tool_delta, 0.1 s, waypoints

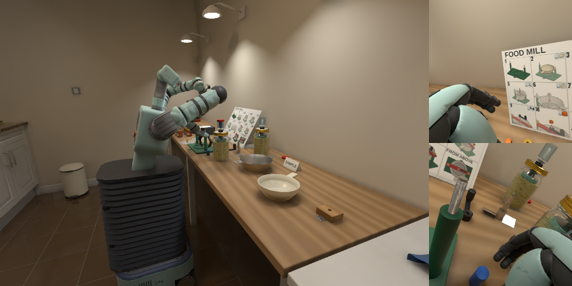R -65 339 1257, 4 97 24, 99 0 -16, 36, tips 13 15 104, 18 64 105, 4 64 105. L -20 109 1588, 33 94 -12, -35 0 -94, 81, tips 13 10 103, 18 -89 104, 3 -90 105. Base. Camera 1210, -1 25 97, 100 2 0

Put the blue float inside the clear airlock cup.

R505510511500500500497t500502500i500498500m500498500 L500500500499499501500t500500500i500500500m500500500 B500500500
